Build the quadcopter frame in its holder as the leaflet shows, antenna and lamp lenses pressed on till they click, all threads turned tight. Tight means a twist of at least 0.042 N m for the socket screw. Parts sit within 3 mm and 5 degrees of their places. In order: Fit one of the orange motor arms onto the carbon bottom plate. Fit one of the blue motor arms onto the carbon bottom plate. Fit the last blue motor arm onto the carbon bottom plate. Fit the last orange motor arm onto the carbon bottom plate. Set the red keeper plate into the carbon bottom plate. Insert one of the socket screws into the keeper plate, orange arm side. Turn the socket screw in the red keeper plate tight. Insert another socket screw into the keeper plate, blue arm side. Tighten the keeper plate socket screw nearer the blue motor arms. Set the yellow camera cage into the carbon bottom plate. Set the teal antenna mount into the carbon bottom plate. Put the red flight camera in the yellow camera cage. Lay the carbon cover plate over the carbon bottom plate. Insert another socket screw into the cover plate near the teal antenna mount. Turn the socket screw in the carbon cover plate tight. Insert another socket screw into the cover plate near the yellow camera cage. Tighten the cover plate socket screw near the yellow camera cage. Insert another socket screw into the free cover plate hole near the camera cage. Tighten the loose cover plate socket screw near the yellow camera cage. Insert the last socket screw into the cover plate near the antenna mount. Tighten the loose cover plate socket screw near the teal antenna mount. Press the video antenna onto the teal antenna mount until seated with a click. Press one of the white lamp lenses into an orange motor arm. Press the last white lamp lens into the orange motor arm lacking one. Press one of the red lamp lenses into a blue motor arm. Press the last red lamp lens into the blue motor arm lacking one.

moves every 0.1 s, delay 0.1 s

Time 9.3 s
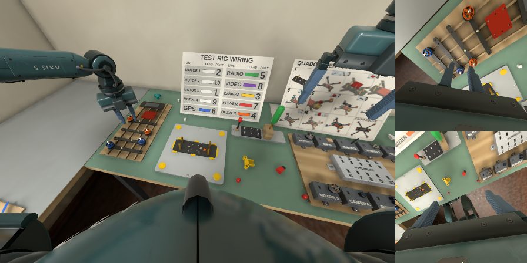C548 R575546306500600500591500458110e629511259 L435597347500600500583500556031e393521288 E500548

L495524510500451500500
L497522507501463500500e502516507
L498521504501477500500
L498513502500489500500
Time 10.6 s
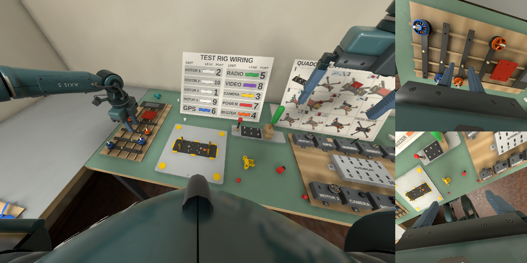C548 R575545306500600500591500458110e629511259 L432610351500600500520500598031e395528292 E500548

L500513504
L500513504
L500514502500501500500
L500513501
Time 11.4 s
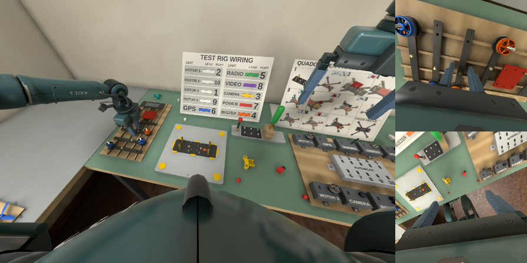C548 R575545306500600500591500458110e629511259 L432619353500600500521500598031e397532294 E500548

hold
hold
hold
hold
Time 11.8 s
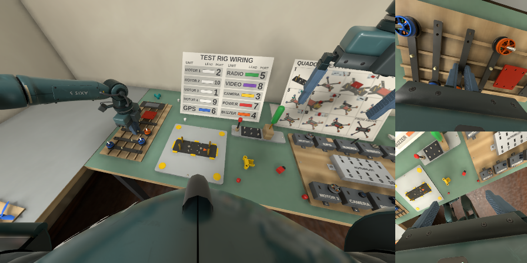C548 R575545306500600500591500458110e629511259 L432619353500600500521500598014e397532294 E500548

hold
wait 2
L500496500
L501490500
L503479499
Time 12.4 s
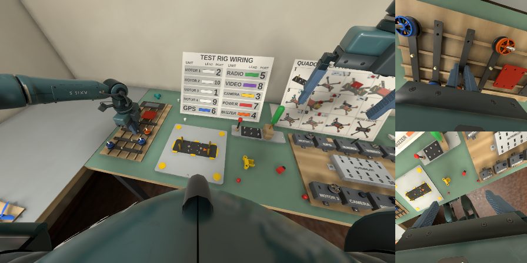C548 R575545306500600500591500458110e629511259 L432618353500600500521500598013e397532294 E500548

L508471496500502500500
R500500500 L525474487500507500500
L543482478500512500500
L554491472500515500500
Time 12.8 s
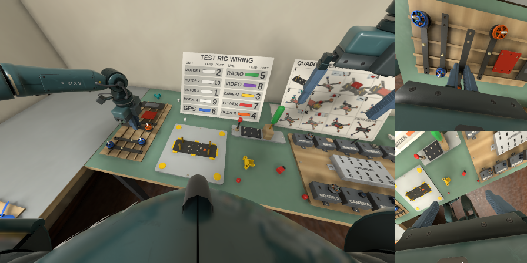C548 R575545306500600500591500458110e629511259 L439608349500600500527500596013e396528293 E500548

L559494470500516500500e520489513
L559497470499516500500e526489516
L558498470499516500500
L557498471500516499500
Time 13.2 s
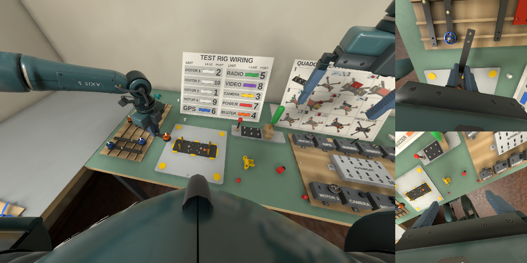C548 R575546306500600500591500458110e629511259 L463606337499600500548500588013e404523298 E500548

L558498470500516499500
L558497471500516499500
L558497470499516500500
L558497470499516500500
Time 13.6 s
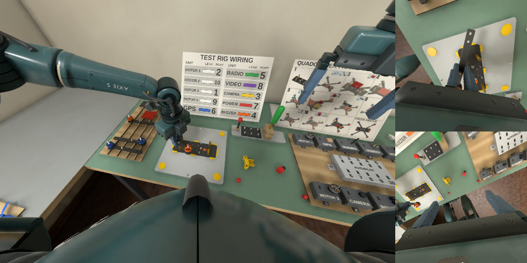C548 R575545306501600500591500458110e629511259 L487605325500600500567500574013e418521305 E500548

L556499471500515500500
L550507474500514499500e546504509
L541517479500512499500e542510507
L525524488e528514505
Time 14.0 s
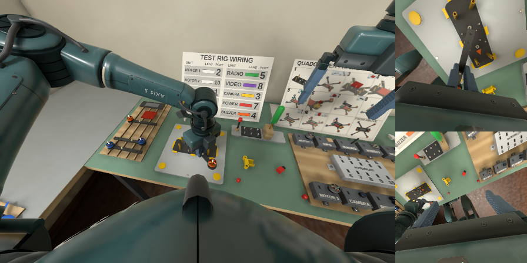C548 R575545306501600500591500458110e629511259 L509606314500600500581500558013e437522310 E500548

L510525495500502500500e515513503
L501516500e503510502
L499506500e500505501
Le499499500
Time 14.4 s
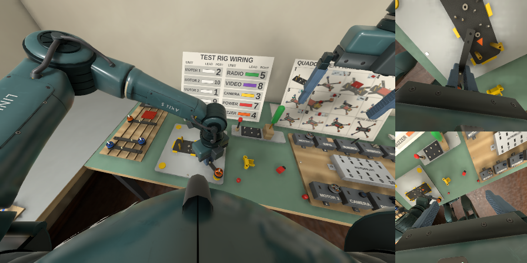C548 R575545306500600500591500458110e629511259 L514614311500600500583500555013e446527312 E500548

hold
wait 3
L500501500
L500504501
L499506501500501500500
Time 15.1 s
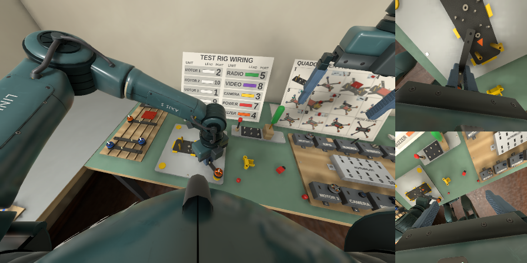C548 R575545306500600500591500458110e629511259 L513614311500600500583500555013e446527312 E500548

L499506500
L499506500
L500506500
L500506500
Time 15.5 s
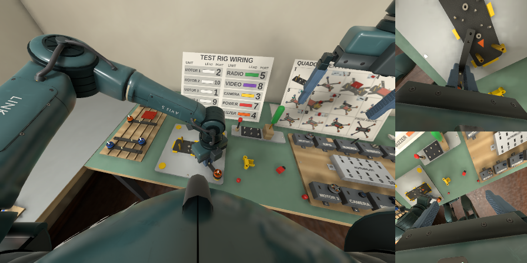C548 R575545306500600500591500458110e629511259 L513617311500600500584500554013e446528312 E500548

L500505500
L500505500
L500505500
hold
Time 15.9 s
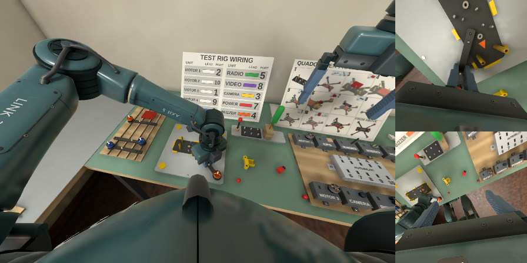C548 R575545306500600500591500458110e629511259 L513619312500600500584500554013e446530312 E500548

L500500500
hold
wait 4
L500500499500500500511
hold
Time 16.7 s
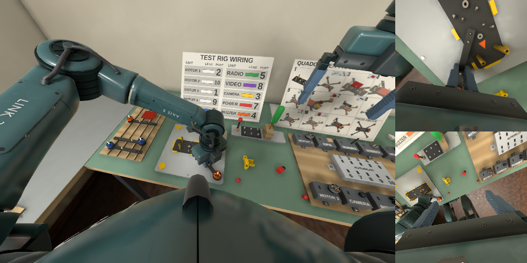C548 R575545306500600500591500458110e629511259 L513619312500600500584500554013e446530312 E500548

L500500500
hold
L500498500
L500492500
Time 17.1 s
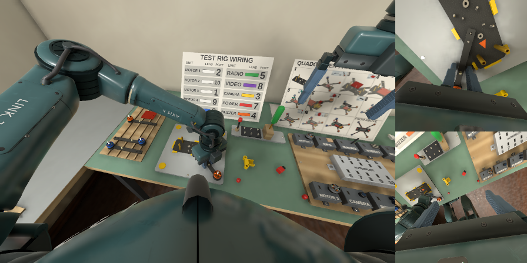C548 R575545306500600500591500458110e629511259 L513619311500600500584500554024e446530312 E500548

L499485500
L497477501500502500500
L491473502500507500508
L472477506500522500500
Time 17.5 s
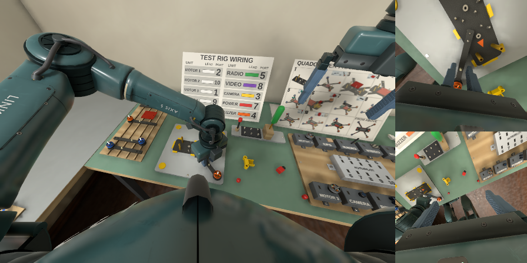C548 R575545306500600500591500458110e629511259 L513614312500600500584500554024e445527312 E500548

L453485509500537500500
L441492511500545501500
L439496512500547501500
L439498512500548501500
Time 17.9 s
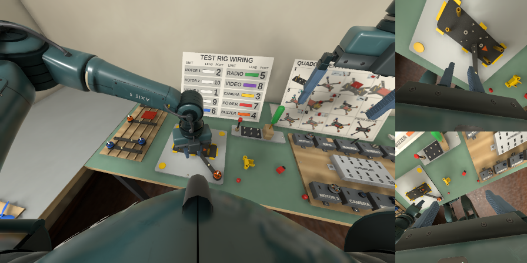C548 R575545306500600500591500458110e629511259 L496607315500600500599500512032e427523308 E500548

L439498512500548501500e445499474
L439498512500548501500
L439497512500549501500
L439498511499549501500
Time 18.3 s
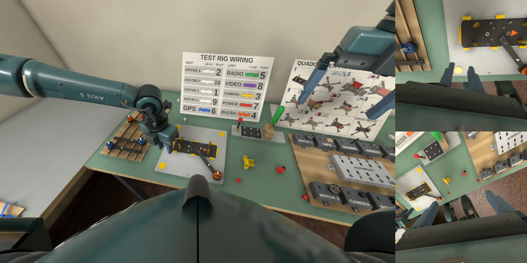C548 R575545306500600500591500458110e629511259 L471606320500600501585500447032e404523298 E500548

L440497512500548501500
L440497512500548501500
L440499512500548501500e472505466
L444505510500545501500
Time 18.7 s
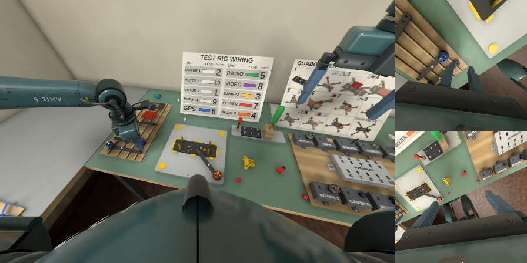C548 R575546306500600500591500458110e629511259 L446604324500600500533500405032e387527283 E500548

L454511509500537501500
L471518505500524501500
L489521503
L498515501500503501500
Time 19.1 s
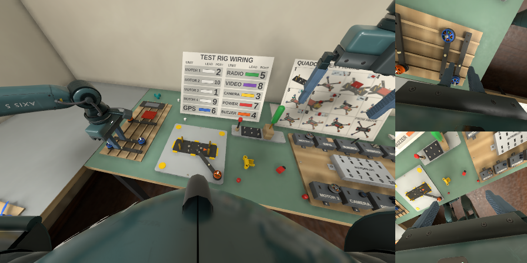C548 R575545306500600500591500458110e629511259 L427608328500600500482500402032e380530274 E500548

hold
L500500500500500500500
hold
hold
hold
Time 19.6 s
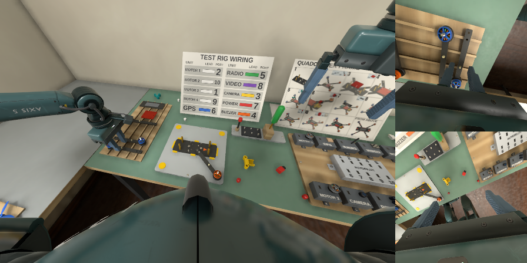C548 R575545306500600500591500458110e629511259 L427612328500600500480500402032e380532274 E500548

hold
L500506500
L500512501
L500516501
L501515501
L501510499
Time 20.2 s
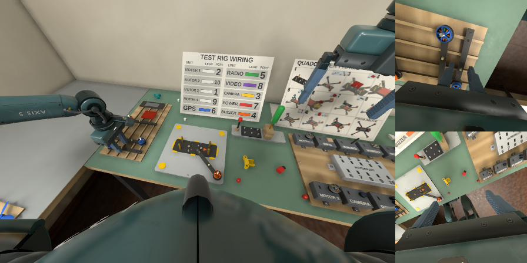C548 R575545306500600500591500458110e629511259 L427617328500600500480500402032e381533276 E500548

hold
hold
L500499500500500500468
hold
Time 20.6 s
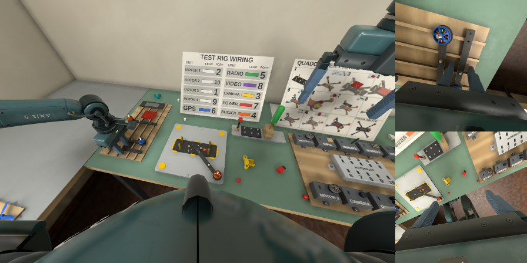C548 R575545306500600500591500458110e629511259 L427618328500600500480500402032e381534276 E500548

hold
hold
hold
hold
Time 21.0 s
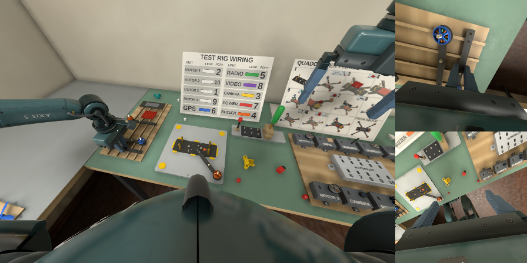C548 R575545306500600500591500458110e629511259 L427618328500600500480500402013e381534276 E500548

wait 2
L500496500
L500491500
L500481500
L504472501500502500500e500487497
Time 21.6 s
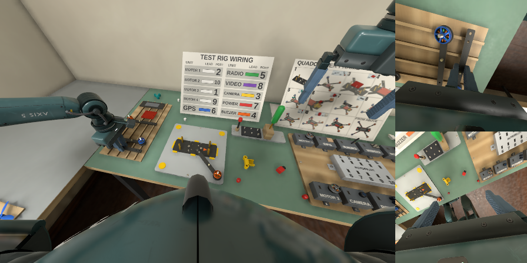C548 R575545306500600500591500458110e629511259 L427616328500600500480500402013e381533276 E500548

L517465506500507500500e507483507
L532465512500512500500
L546473517500516500500
L554483519500519500500
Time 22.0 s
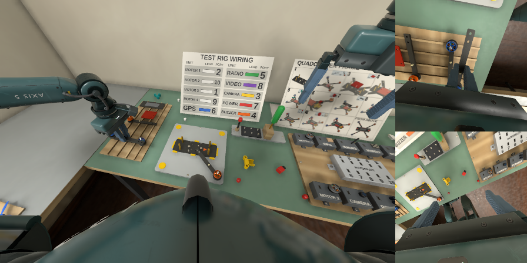C548 R575545306500600500591500458110e629511259 L436602331500600500468500405013e383528278 E500548

L558489519500521500500
L557490520500521500500
L557490520500521500500e545494534
L557490520500521500500e547494530
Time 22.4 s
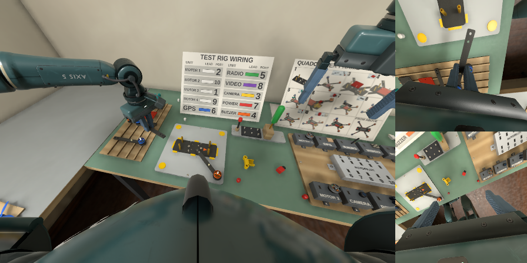C548 R575545306501600500591500458110e629511259 L459597340500600500442500419013e398524294 E500548

L557491519500521500500e549497527
L555495519500520500500
L545509516501516500500
L531524511501511499500
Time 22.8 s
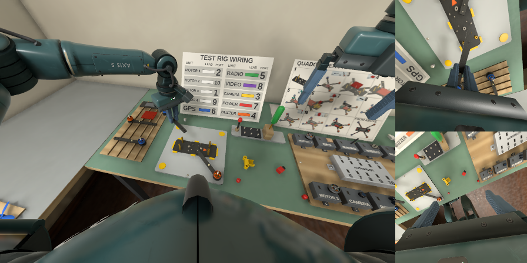C548 R575546306501600500591500458110e629511259 L482595348499600499421499439013e419524306 E500548

L515536506501506499500
L505540503
L500537500
L499528500
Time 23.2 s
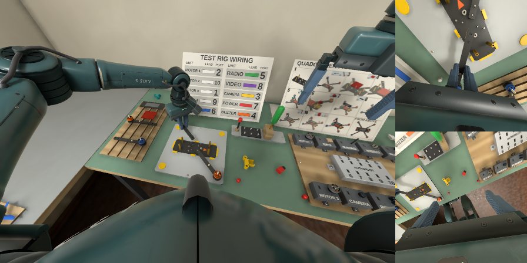C548 R575546306500600500591500458110e629511259 L488610350500600500416500445013e428532310 E500548

L499516500
hold
hold
L500499500
